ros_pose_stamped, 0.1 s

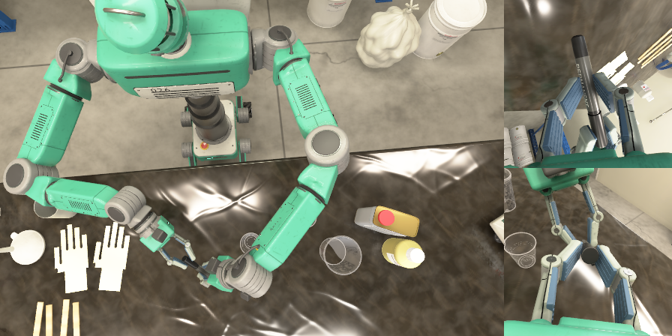R 609 -5 224, 70 61 -36, 66 -75 2, 17. L 648 34 186, 5 -60 -80, 83 -42 37, 15. Base. Camera 516 176 1042, -17 1 -98, 7 100 0
right_pose: {position: {x: 0.6093, y: -0.0047, z: 0.2241}, orientation: {x: -0.770, y: -0.298, z: -0.531, w: 0.191}}
right_gripper: {position: 0.0170}
left_pose: {position: {x: 0.6476, y: 0.0342, z: 0.1863}, orientation: {x: 0.834, y: 0.451, z: -0.126, w: 0.292}}
left_gripper: {position: 0.0150}
base: {forward: 0.0000, left: 0.0000, turn_left: 0.000}

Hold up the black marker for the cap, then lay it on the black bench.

right_pose: {position: {x: 0.6087, y: -0.0049, z: 0.2245}, orientation: {x: -0.770, y: -0.298, z: -0.531, w: 0.191}}
right_gripper: {position: 0.0443}
left_pose: {position: {x: 0.6488, y: 0.0352, z: 0.1857}, orientation: {x: 0.833, y: 0.452, z: -0.126, w: 0.292}}
left_gripper: {position: 0.0001}
